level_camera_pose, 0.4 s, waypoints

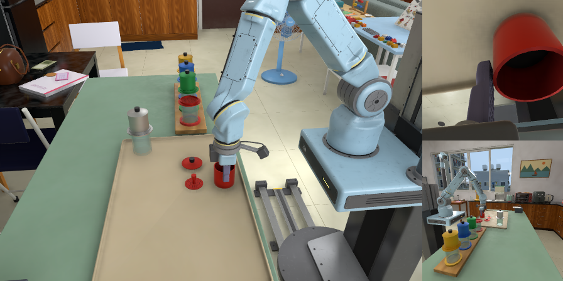R 38 555 696, 0 100 1, -9 -1 100, 59. Base. Camera 1428, 0 54 84, 100 0 0
R510639424500600501491499600059 B500500500

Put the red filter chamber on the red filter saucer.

R509638424500600501491499600048
